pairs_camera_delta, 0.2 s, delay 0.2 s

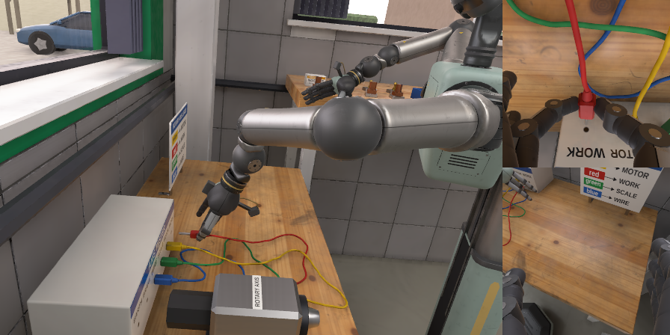R 242 -229 1286, -80 59 -10, -44 -47 77, 126, tips 0 -75 145, 23 74 147, 0 74 147, -23 74 147. L -123 162 907, -50 79 34, -5 36 -93, 12, tips 0 16 144, 23 -77 146, 0 -13 145, -23 -79 145. Base. Camera 555, 9 -93 -37

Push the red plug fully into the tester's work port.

R: position x=+0 y=+0 z=+0 rotation rx=+0.0 ry=+0.0 rz=+0.1 | L: position x=-17 y=-2 z=+0 rotation rx=+1.3 ry=-0.6 rz=+0.9 grip=-12 thumb thumb_x=+0 thumb_y=-19 thumb_z=-8 index index_x=+0 index_y=+0 index_z=+0 middle middle_x=+0 middle_y=+29 middle_z=-15 ring ring_x=+0 ring_y=-1 ring_z=+0 | base forward=+0 left=+0 turn_left=+0.0
